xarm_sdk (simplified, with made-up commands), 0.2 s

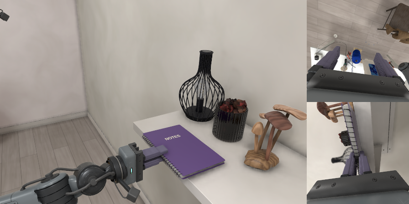R 437 -658 1150, 91 -42 0, 0 0 -100, 13. L 318 36 1345, 1 -2 -100, -32 -95 2, 94. Base. Camera -28 -944 1561, 75 52 -42, 58 -82 2
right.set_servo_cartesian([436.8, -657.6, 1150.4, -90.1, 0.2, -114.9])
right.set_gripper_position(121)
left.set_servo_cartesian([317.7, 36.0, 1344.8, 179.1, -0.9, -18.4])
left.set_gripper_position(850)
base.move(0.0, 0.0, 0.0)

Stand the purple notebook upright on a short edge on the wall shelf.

right.set_servo_cartesian([436.2, -658.4, 1174.3, -89.7, -3.0, -114.9])
right.set_gripper_position(0)
left.set_servo_cartesian([317.9, 35.5, 1344.9, 179.0, -1.0, -18.4])
base.move(-0.1, 0.0, 0.0)
